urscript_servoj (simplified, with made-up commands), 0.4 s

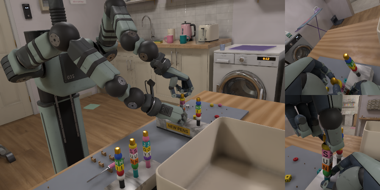R joints 117 -12 13 79 -24 13 32, 605 106 66, -6 74 -66, 100 8 1, 2, tips 13 28 104, 14 48 106, 6 37 57, -8 35 50. L joints 137 -15 23 85 45 -23 60, 607 109 141, 21 -13 -97, -53 -85 0, 5, tips 14 -27 91, 15 -51 92, 5 -37 62, -8 -34 55. Torso joints 643. Base. Camera 1003 -509 410, -65 69 -32, 74 67 -8
right: servoj([2.0439, -0.2040, 0.2245, 1.3802, -0.4245, 0.2194, 0.5506])
right: rq_move(249)
right: set_thumb([0.013, 0.028, 0.104])
right: set_index([0.014, 0.048, 0.106])
right: set_middle([0.006, 0.037, 0.057])
right: set_ring([-0.008, 0.035, 0.050])
left: servoj([2.3958, -0.2541, 0.4065, 1.4796, 0.7886, -0.3962, 1.0461])
left: rq_move(240)
left: set_thumb([0.014, -0.027, 0.091])
left: set_index([0.015, -0.051, 0.092])
left: set_middle([0.005, -0.037, 0.062])
left: set_ring([-0.008, -0.034, 0.055])
set_torso([0.643])
set_base([0.000, 0.000, 0.0000])

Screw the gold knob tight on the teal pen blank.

right: servoj([2.0446, -0.2037, 0.2241, 1.3813, -0.4249, 0.2196, 0.5501])
right: rq_move(255)
right: set_thumb([0.013, 0.033, 0.103])
right: set_index([0.014, 0.043, 0.104])
right: set_middle([0.006, 0.037, 0.056])
left: servoj([2.4666, -0.0980, 0.3725, 1.6500, 0.5114, -0.1667, 0.7128])
left: rq_move(251)
left: set_thumb([0.015, -0.029, 0.089])
left: set_index([0.016, -0.045, 0.090])
left: set_ring([-0.008, -0.034, 0.054])
set_base([0.000, 0.000, -0.0001])
